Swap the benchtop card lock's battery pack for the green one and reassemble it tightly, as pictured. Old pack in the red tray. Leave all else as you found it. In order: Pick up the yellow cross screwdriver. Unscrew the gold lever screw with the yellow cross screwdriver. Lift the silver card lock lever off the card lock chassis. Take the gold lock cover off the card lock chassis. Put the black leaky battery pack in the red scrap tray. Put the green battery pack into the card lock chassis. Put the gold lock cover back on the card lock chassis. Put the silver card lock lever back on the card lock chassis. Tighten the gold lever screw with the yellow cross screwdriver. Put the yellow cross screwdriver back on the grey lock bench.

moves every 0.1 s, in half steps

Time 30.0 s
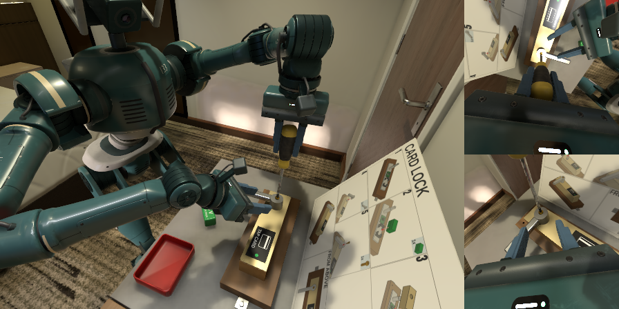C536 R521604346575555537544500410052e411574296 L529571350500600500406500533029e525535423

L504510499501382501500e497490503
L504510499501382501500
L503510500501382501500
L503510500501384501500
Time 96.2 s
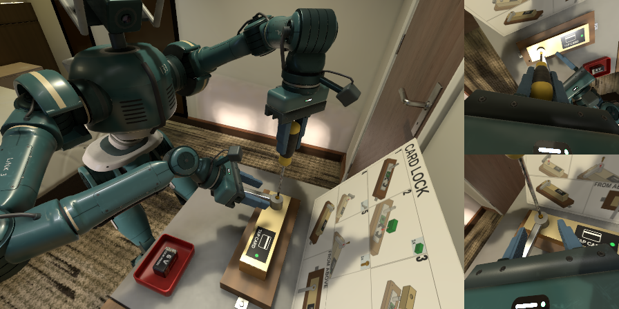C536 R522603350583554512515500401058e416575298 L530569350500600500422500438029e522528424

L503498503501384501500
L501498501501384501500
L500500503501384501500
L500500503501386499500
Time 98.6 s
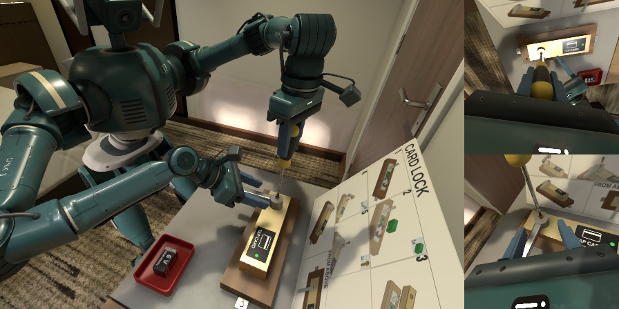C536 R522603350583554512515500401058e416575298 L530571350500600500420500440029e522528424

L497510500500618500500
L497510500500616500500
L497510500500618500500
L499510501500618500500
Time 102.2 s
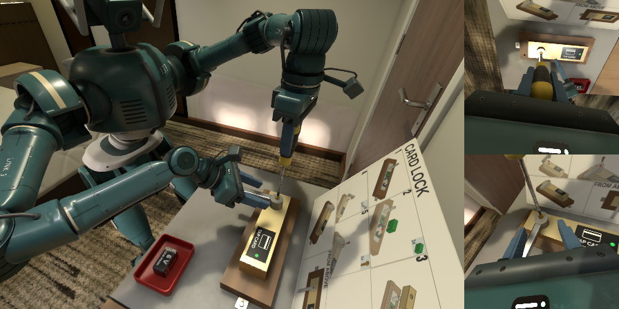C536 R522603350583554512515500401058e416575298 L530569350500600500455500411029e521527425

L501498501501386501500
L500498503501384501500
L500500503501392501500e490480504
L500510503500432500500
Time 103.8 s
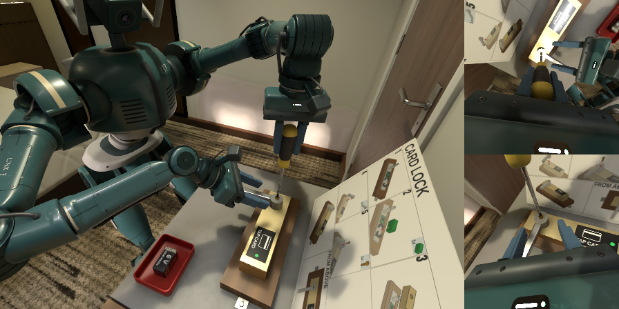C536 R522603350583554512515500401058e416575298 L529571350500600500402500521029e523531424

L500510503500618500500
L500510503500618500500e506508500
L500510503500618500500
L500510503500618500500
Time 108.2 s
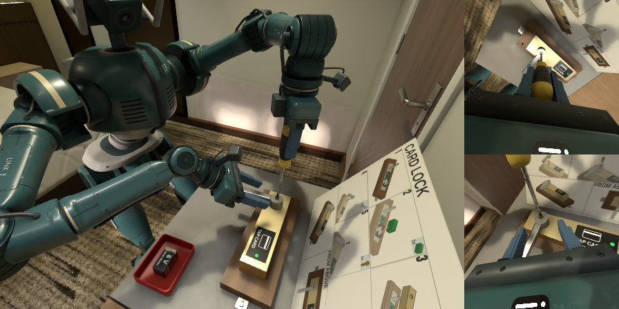C536 R522603350583554512515500401058e416575298 L531571351500600500494500400029e521526425

L499510496500618500500
L499510499500620500500
L499510499500618500500e506510500
L499510499500618500500
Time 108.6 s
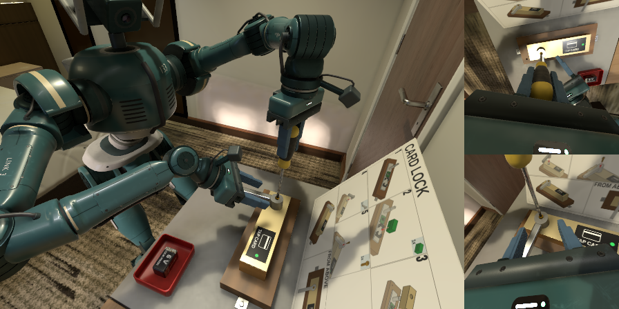C536 R522603350583554512515500401058e416575298 L530571350500600500420500440029e522528424

L497510500500618500500
L497510500500618500500
L499510501500618500500
L499510501500618500500
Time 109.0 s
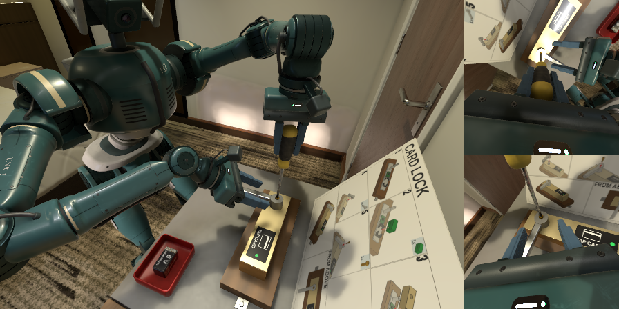C536 R522603350583554512515500401058e416575298 L529571350500600500402500521029e523530424

L499510501500618500500
L500510503500618500500
L500510503500618500500
L500510503500618500500
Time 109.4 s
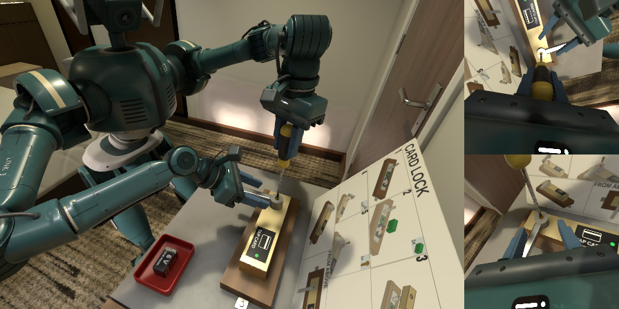C536 R522603350583554512515500401058e416575298 L529571351500600499452501588029e525533424

L503510503500618500500
L503510503500618500500
L503510503500618500500e504508502
L503510503500618500500e503506503
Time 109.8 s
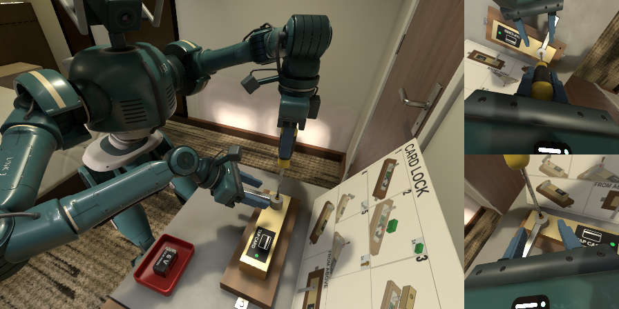C536 R522603350583554512515500401058e416575298 L529571351500600500524500597029e526535425

L503510503500618500500
L504510502500618500500
L504508502500610500500
L503498500500572500500
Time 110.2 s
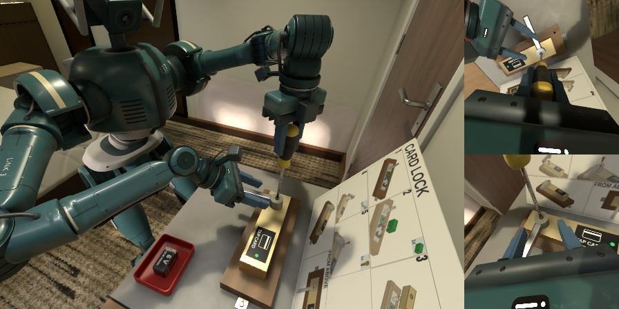C536 R522603350583554512515500401058e416575298 L530571352500600500588500547029e526536425

L500490500501520499500
L499488499501458499500
L497492500500410500500
L499498499500388500500
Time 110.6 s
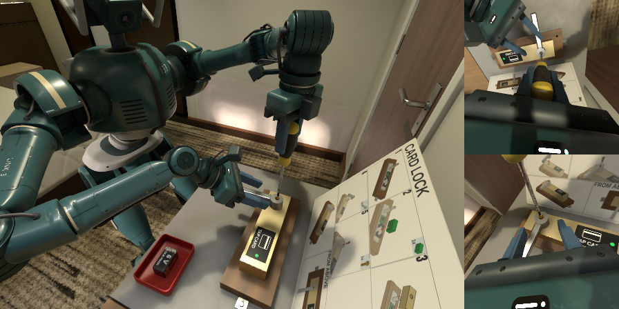C536 R522603350583554512515500401058e416575298 L529570351500600500569500573029e525535424

L499498499500386500500
L497498497500384500500
L499500496501386501500
L500500497501384501500e493486498
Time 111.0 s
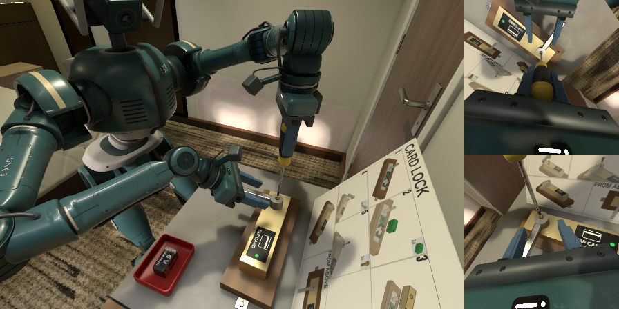C536 R522603350583554512515500401058e416575298 L529570351500600501490499600029e524534424

L500500497500384500500
L500498497500386500500
L503500497500384500500
L503500497500384500500
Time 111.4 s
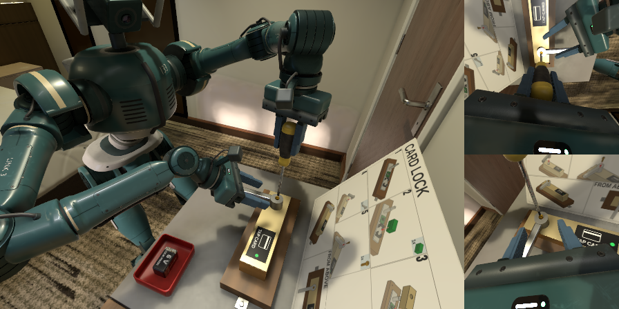C536 R522603350583554512515500401058e416575298 L529570350500600500418500558029e523531424

L501500499500386500500
L501498499500384500500
L503498500501386501500
L503500500501384501500
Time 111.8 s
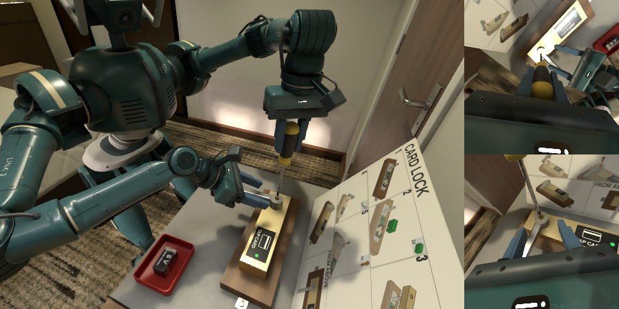C536 R522603350583554512515500401058e416575298 L530570350500600500403500477029e523530424

L503500500500384500500e493484501
L503500500500384500500
L501498501501386501500
L503500503501384501500
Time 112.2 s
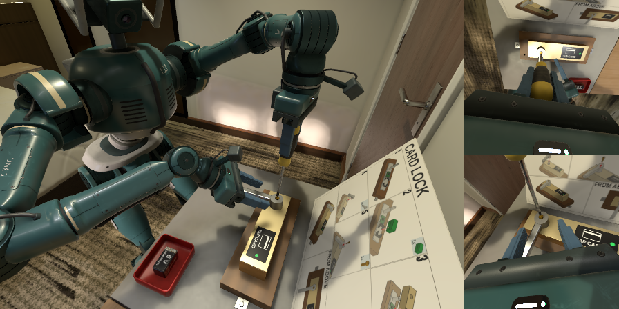C536 R522603350583554512515500401058e416575298 L530570350500600500445500416029e521527424

L503500503503384500500
L500500503501384501500
L500498503500392500500
L500498503500432500500
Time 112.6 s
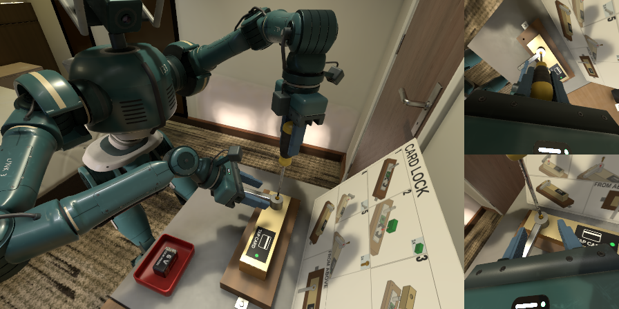C536 R522603350583554512515500401058e416575298 L531570351500600500532500405029e520524425

L499500501500476500500
L500500500
hold
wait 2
L500510500500498500500e500498500
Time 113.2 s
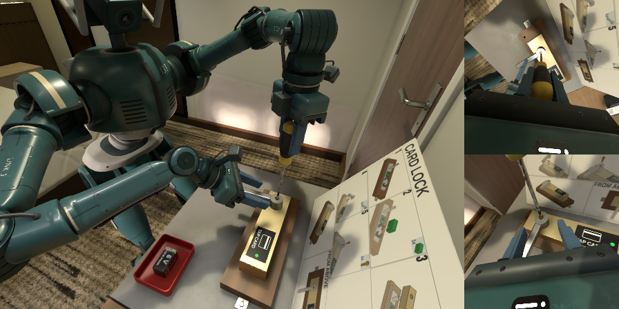C536 R522603350583554512515500401058e416575298 L531570351500600500536500407029e520524425

L500520500500506500500e501500501
L500516500500548500500
L500508497500592500500
L499508496500612500500
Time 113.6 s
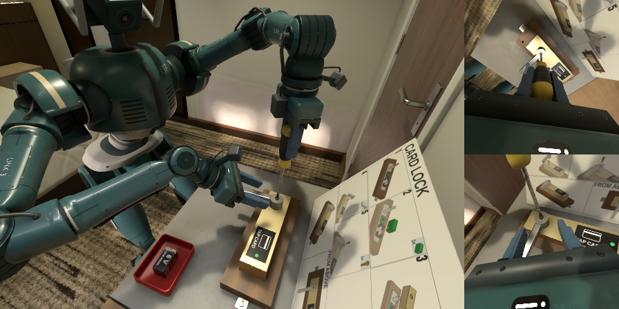C536 R522603350583554512515500401058e416575298 L531572351500600500504500400029e521525425

L499508496500616500500
L497508497500616500500
L497508497500618500500
L499510499500618500500
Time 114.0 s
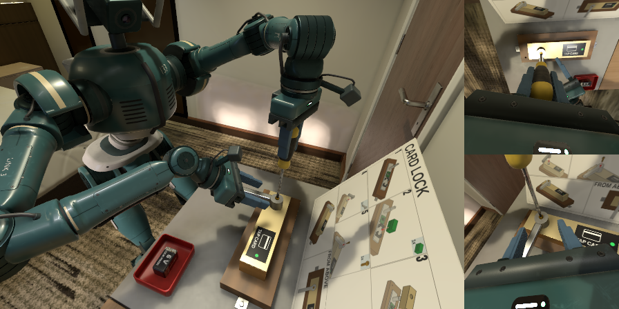C536 R522603350583554512515500401058e416575298 L530571350500600500427500432029e522528424

L497510500500618500500
L497510500500616500500
L497510500500616500500
L499510501500618500500
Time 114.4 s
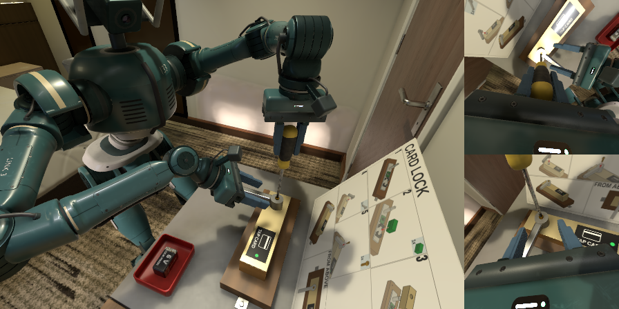C536 R522603350583554512515500401058e416575298 L529571350501600500401501510029e523531424

L499510501500618500500e506508503
L500510503500616500500
L498510504500618500500
L500510503500618500500
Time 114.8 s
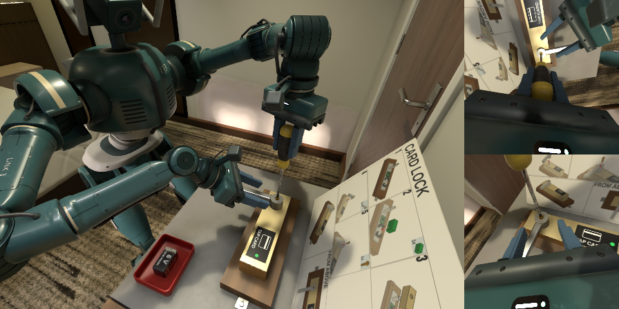C536 R522603350583554512515500401058e416575298 L529572351501600499443501582029e524532425

L500510503500616500500
L501510504500616500500
L501510504500616500500
L503510503501616501500
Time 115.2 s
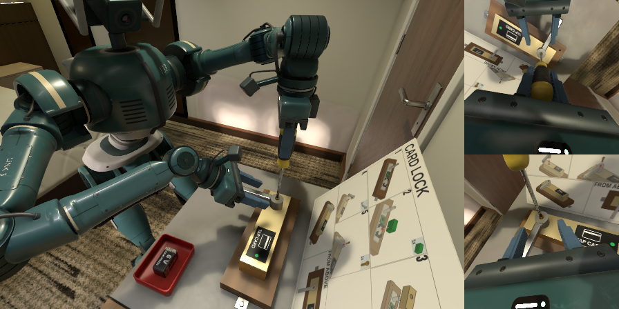C536 R522603350583554512515500401058e416575298 L529572351501600499514501599029e526535425

L503510503501618501500
L503510503500618500500
L503508503500610500500
L503498500501570501500
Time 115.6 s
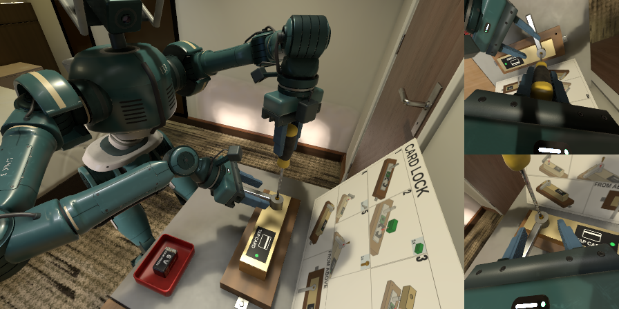C536 R522603350583554512515500401058e416575298 L529572352501600499589500546029e527537425

L503490500501518501500
L499488501501456501500e494484500
L496492498500406500500
L497498497501384499500
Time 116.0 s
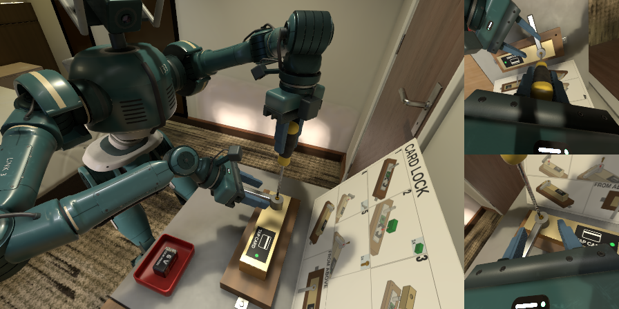C536 R522603350583554512515500401058e416575298 L529570352500600500575500566029e526535425

L497498497501378501500
L497498497500378500500
L499500496500380500500
L499500496500380500500
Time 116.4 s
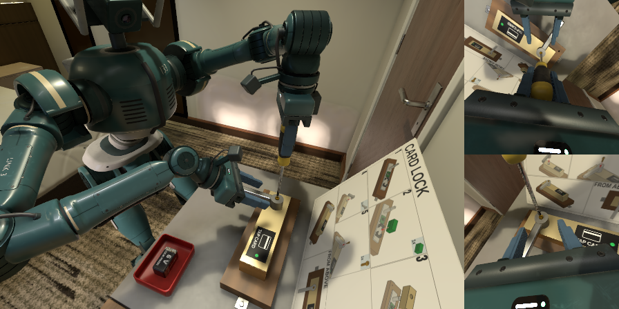C536 R522603350583554512515500401058e416575298 L529570351500600500506500600029e525533424

L502500496501378501500
L502498496501378501500
L502498496500378500500e493484501
L503500497500380500500
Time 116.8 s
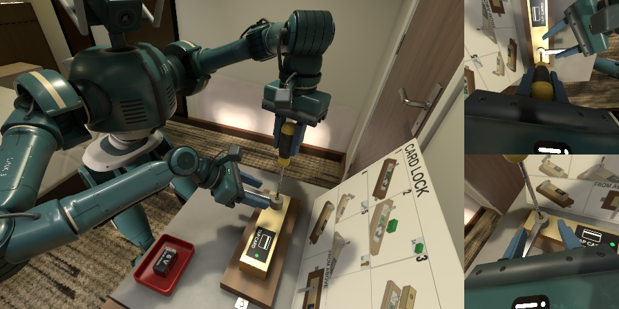C536 R522603350583554512515500401058e416575298 L529570350500600500418500558029e523531424

L503500500500380500500
L504500499500378500500
L504502499501388501500
L503512500501430501500
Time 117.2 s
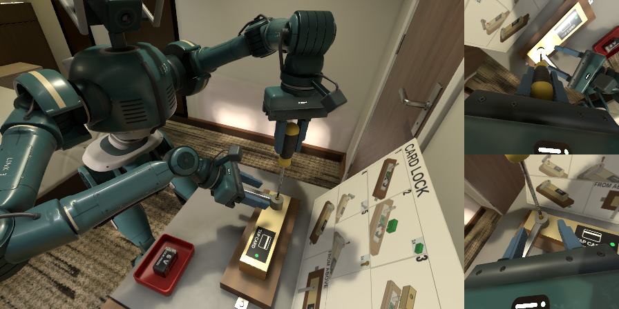C536 R522603350583554512515500401058e416575298 L530570350500600500403500475029e522529424

L500520500500478500500
L499516501500520500500
L497512500500548500500
L500512500500560500500
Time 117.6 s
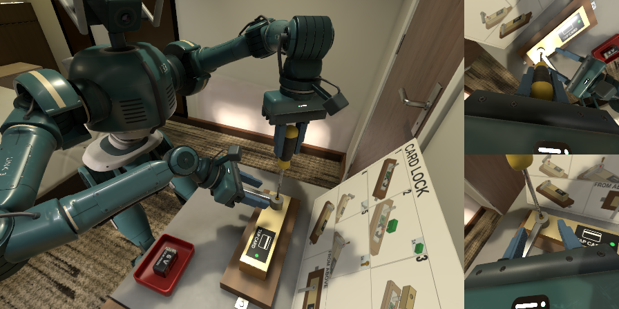C536 R522603350583554512515500401058e416575298 L530572350500600499402500481029e523530424

L500512500500562500500
L500512500500562500500
L500512500500562500500
L499512501500562500500
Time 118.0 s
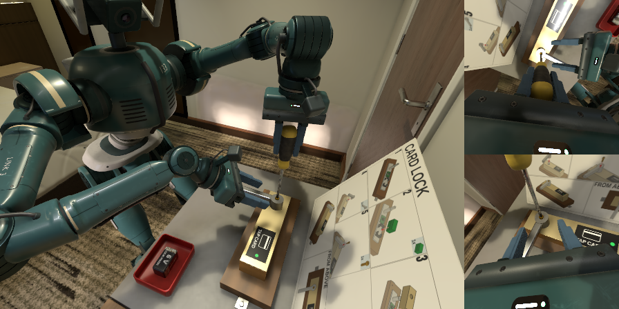C536 R522603350583554512515500401058e416575298 L529572350500600499403500524029e524531424

L499512501500564500500
L500512500501564501500
L500512500501564501500
L499512501501564499500
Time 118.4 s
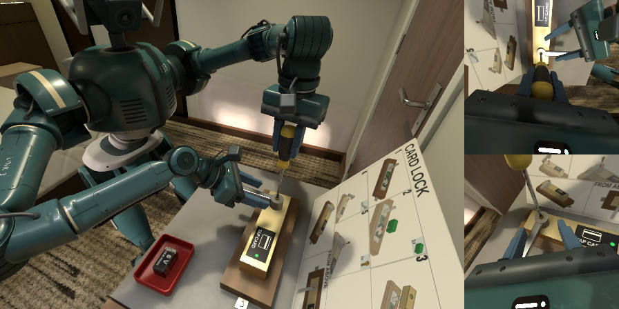C536 R522603350583554512515500401058e416575298 L529572350500600500423500563029e524533424

L499512501500562500500e503502503
L501512501500550500500
L501512501501536501500
L500512500501528501500
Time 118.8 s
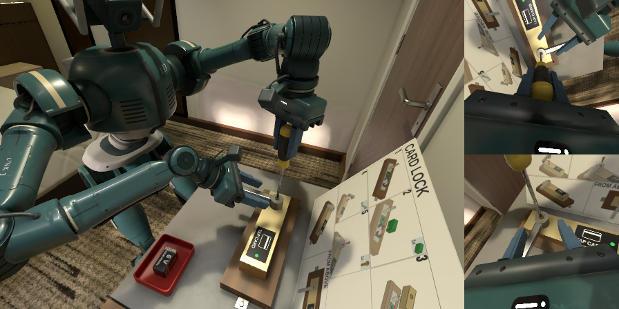C536 R522603350583554512515500401058e416575298 L529572351500600499447501585029e525533425

L500512500501526499500
L500512500501526499500
L500512500500526500500
L501512501501528501500
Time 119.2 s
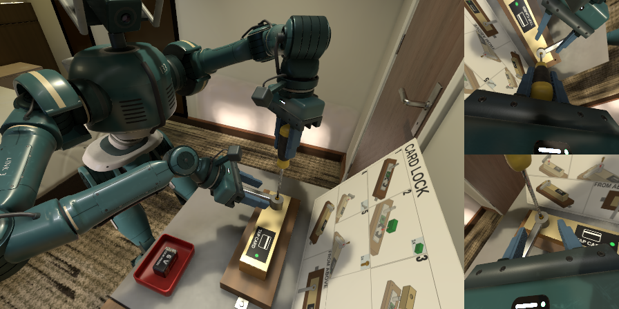C536 R522603350583554512515500401058e416575298 L529572351500600499460501591029e525533425

L501500499500496500500
hold
hold
hold
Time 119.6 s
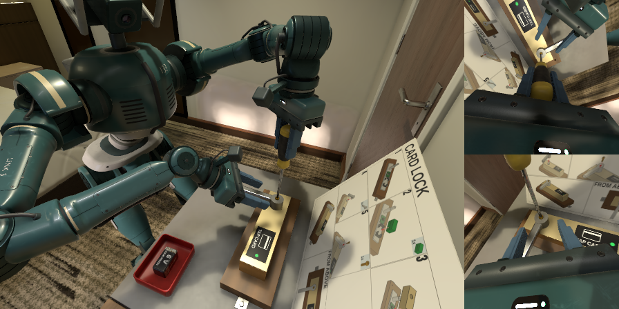C536 R522603350583554512515500401058e416575298 L529572351500600500458500591029e525533425

hold
R493488496514506503500 L500494500
R486476488528514506500 L500488500
R479464484542520509500 L500476500
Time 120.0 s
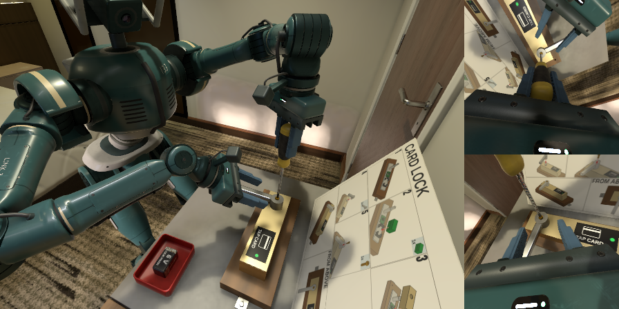C536 R521600349582555514510511401058e414575297 L529570351500600499458501591029e524532425

R476456481551526512500 L499470499499498499500
R474454481553528512500 L494480497490480501500
R472454480553528512500 L492496497480456502500
R474454481553526515500e468478492 L487506495469436505500
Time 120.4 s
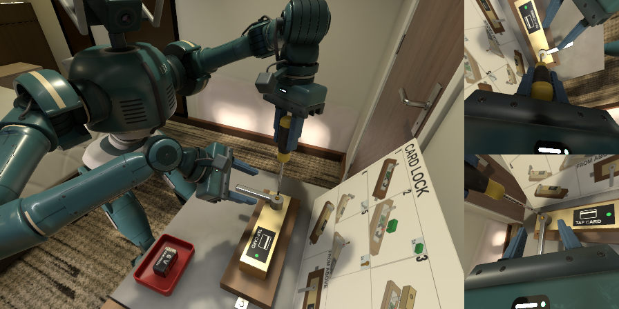C536 R515591344581556520488548413058e407573295 L528567350501600492444507583029e526531428

R475452480553526518500e470476492 L483508494460422510500
R474450478553528518500 L480508494457418519500
R474452481552528517500 L480508494457418525500
R474452481551528518500 L480506494458420532500
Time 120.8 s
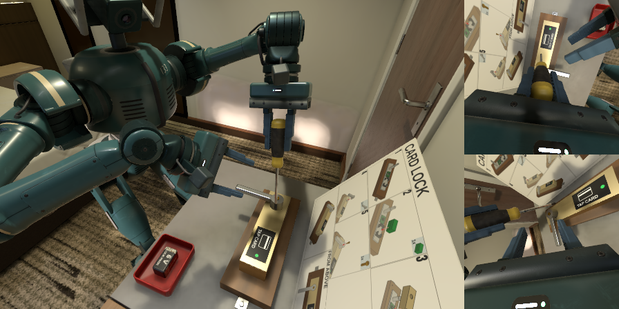C536 R510580340578557526465574443058e401569294 L524569349503593463407516533029e533532443

R475454480550528521500 L479506495457424539500e520510564
R475454480552528522500 L479506495457426544500
R476456481552528522500 L482504495455430549500
R487464490550528524500 L482504495455434554500
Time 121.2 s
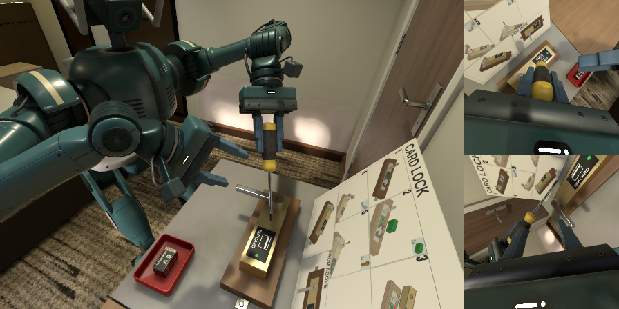C536 R504570336575558532444582484058e397566294 L520570348504577436403487479029e536535456

R503478500549528525500 L480504497458440557500
R524494513548528524500 L484504498465454550500
R536506521545528524500 L487502498472468538500
R538512522536522521500 L494500500487484521500
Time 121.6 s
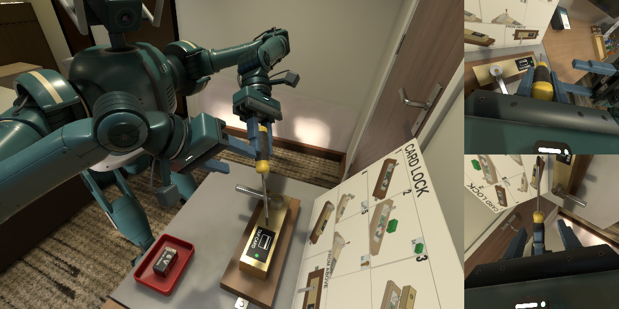C536 R508568338572558538431569524058e403565294 L516571347505558419427447457029e539542463

R528510518528516515500
R514506509515510507500 L500500497499500501500
L500500500
L500500500
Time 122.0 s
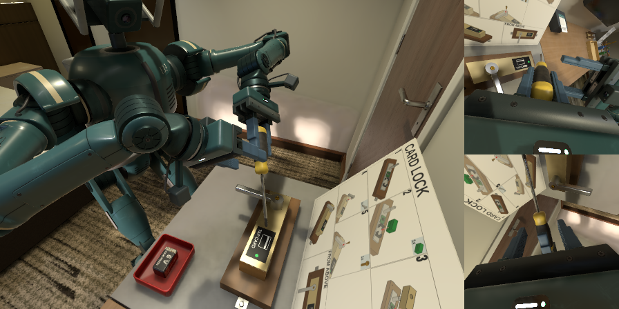C536 R512569340571558540429559538058e407565294 L516571347505557418429444457029e539543463

hold
hold
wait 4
R510506504
R520514512
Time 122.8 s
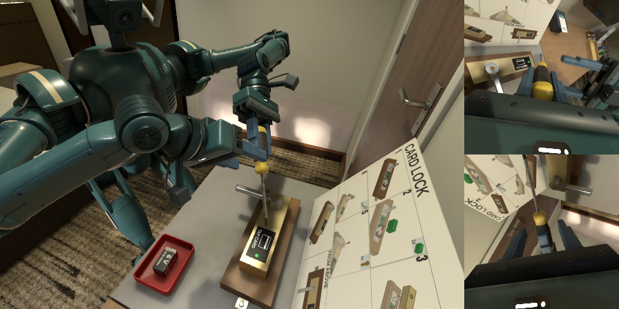C536 R512570340571558540429560538058e407565294 L516571347505557418429444457029e539543463

R529524516 L501500499
R532526516
R528522515
R520516512
